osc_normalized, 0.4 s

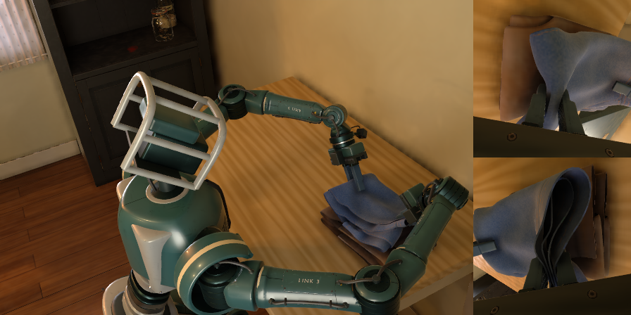R 565 -198 913, -1 58 -82, 9 -81 -57, 12. L 548 -26 912, 0 -54 -84, 8 -84 54, 17. Base. Camera -150 -911 1834, 30 76 -58, 90 -43 -10

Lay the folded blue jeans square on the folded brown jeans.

[0.004, 0.004, -0.082, -0.063, -0.009, -0.002, 0.93, 0.000, -0.004, -0.081, 0.075, 0.004, 0.003, 0.84, 0.000, 0.000, 0.000]
